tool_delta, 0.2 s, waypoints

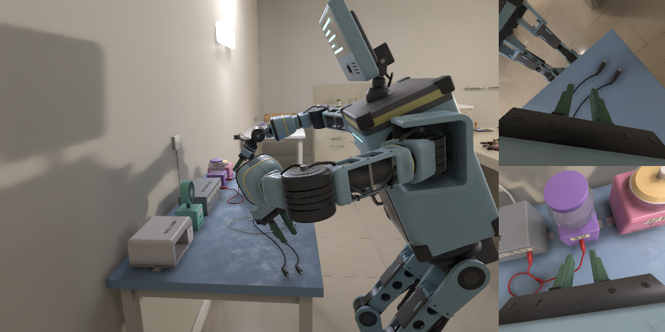R -86 417 1642, -57 82 7, 13 1 99, 28. L 94 433 894, 47 88 -6, -77 38 -51, 30. Base. Camera 519, -1 24 97, 100 4 0

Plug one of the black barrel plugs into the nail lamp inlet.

R500500500 L501507503492507502500 B500500500
